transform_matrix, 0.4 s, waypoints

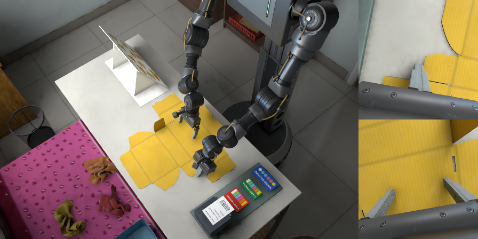R 514 22 17, 25 1 -97, 2 -100 0, 110. L 611 261 15, 38 1 -93, 0 -100 -1, 0. Base. Camera 962 822 1522, -25 -48 -84, -83 55 -7
right matrix: 0.968 0.021 0.251 0.514 0.020 -1.000 0.005 0.022 0.251 0.000 -0.968 0.017; gripper: 0.110
left matrix: 0.927 0.002 0.376 0.611 -0.001 -1.000 0.008 0.261 0.376 -0.008 -0.927 0.015; gripper: 0.000
base: 0.000 0.000 0.000

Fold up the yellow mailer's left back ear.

right matrix: 0.969 0.029 0.247 0.513 0.029 -1.000 0.004 0.020 0.247 0.004 -0.969 0.009
left matrix: 0.927 0.003 0.374 0.611 0.000 -1.000 0.008 0.250 0.374 -0.008 -0.927 0.033; gripper: 0.003
